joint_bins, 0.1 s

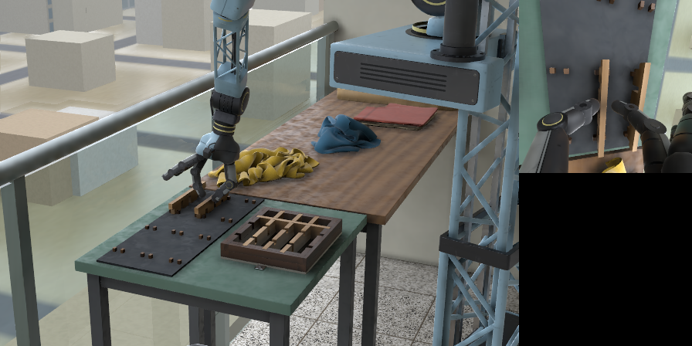R joints -2 86 -26 74 -104 -35 97, 814 -139 54, 17 15 -97, 94 26 20, 19, tips 0 -22 176, 30 125 157, 0 21 178, -30 125 157. Torso joints 865. Camera -655 1460 856, 59 -74 -32, -78 -63 0

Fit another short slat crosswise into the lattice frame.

128 129 128 127 128 128 128 22 128 130 128 128 128 128 128 125 128 128 128 128 128
